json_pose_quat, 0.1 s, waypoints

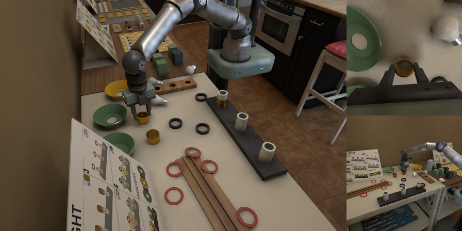R 369 -590 855, 1 0 -100, -18 98 0, 46. Base. Camera 1051 -658 1424, -73 21 -65, 30 95 -3
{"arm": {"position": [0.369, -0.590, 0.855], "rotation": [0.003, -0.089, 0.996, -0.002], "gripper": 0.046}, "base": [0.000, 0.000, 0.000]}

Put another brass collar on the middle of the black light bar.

{"arm": {"position": [0.369, -0.590, 0.861], "rotation": [0.001, -0.091, 0.996, 0.001], "gripper": 0.038}}
